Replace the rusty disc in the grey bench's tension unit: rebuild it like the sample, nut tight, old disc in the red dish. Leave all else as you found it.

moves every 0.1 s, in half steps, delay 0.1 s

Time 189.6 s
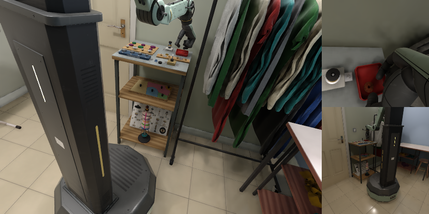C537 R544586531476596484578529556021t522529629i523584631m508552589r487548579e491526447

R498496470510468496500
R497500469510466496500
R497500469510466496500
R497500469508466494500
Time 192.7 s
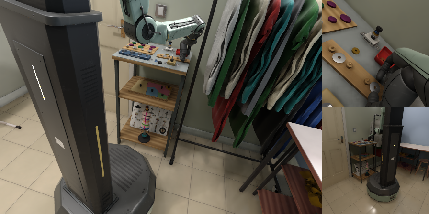C537 R543595507500600500502500600018t522530628i523583630m508552589r487548579e484538420

Ri501496500m500500501r500500501
Rt500502500i501495500
Rt500502500i501496500
Rt500502500i500496500
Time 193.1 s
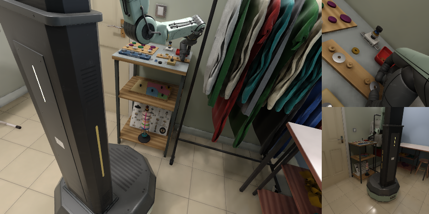C537 R543595508500600500502500600011t522534628i524576630m508552590r486548580e484538420

Rt500503500i500496500
Rt500500499i500499499
Rt500503498i500497498m500500497r500500497
Rt500506497i501494497m500499496r500500496
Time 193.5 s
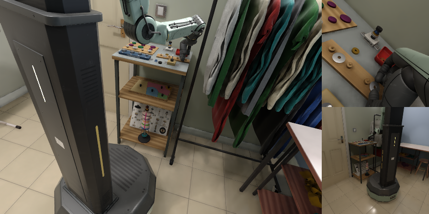C537 R543595508500600500502500600010t522535629i524575630m508552589r486548580e484538420

hold
Rt500507497i501492497m500500496r500500497
Rm500500496r500500497
Rm500500496r500500497
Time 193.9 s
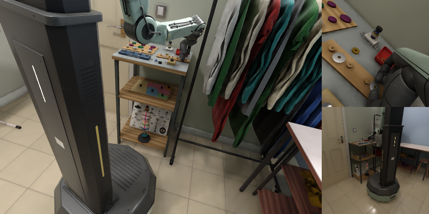C537 R543595508500600500502500600009t522535629i524575631m508552584r487549575e484538420

Rm500500496r500501497
R500498500m500500496r500501497
R500496500
R500492500m500501497r500501497
